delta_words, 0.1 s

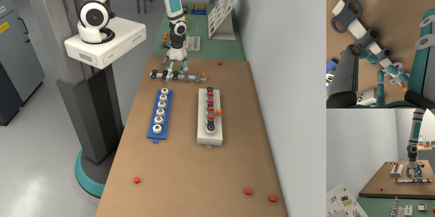R 68 726 1061, 0 100 0, 99 0 -13, 34, tips 0 -25 132, 113 -37 129, 15 20 132, -15 20 132, -113 -37 129. Base. Camera 1620, 0 69 72, 100 0 0

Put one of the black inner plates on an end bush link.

R right 1 down 20 open 1t500500500i501500499m500500500r500500500l500500500
